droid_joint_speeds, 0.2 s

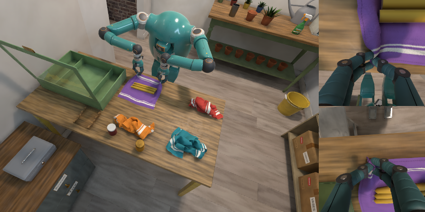R joints 89 60 -67 128 83 -89 -4, 374 -129 39, -1 1 -100, -1 100 1, 0, tips 0 -5 146, 12 6 147, -12 5 147. L joints 101 54 -80 126 -96 82 6, 370 85 40, 0 0 -100, 2 -100 0, 0, tips 0 8 145, 12 -3 146, -12 -2 146. Torso joints 418. Base. Camera 1294 332 1021, -56 -14 -81, -37 92 9

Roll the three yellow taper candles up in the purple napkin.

[0.02, 0.01, 0.02, -0.01, 0.03, -0.01, -0.01, 1.00, 0.000, 0.000, 0.000, 0.000, 0.000, 0.000, 0.000, 0.000, 0.000, 0.01, 0.01, 0.02, 0.01, 0.02, 0.01, 0.00, 1.00, 0.000, 0.000, 0.000, 0.000, 0.000, 0.000, 0.000, 0.000, 0.000, 0.000, 0.000, 0.000, 0.00]
